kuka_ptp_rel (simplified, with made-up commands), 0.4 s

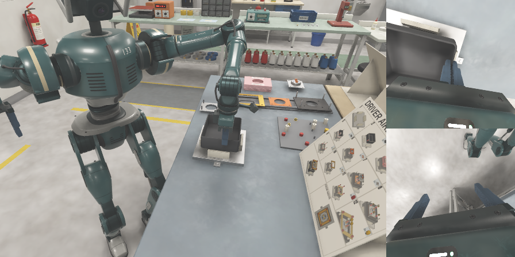R joints 40 115 -20 132 -60 94 -161, 250 -379 235, 0 0 -100, -18 98 0, 110. L joints 114 47 -125 104 -78 70 91, 459 239 86, 1 0 -100, 65 -76 1, 4. Torso joints 381. Base. Camera 941 -276 604, -66 51 -56, 61 79 1

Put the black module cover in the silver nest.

R: PTP_REL {A1 -0.07, A2 -0.04, A3 0.05, A4 -0.03, A5 -0.02, A6 0.02, A7 0.01}
L: PTP_REL {A1 -0.63, A2 -0.08, A3 -0.20, A4 -0.08, A5 -0.49, A6 -0.59, A7 0.11}
L: GRIP(0.0)
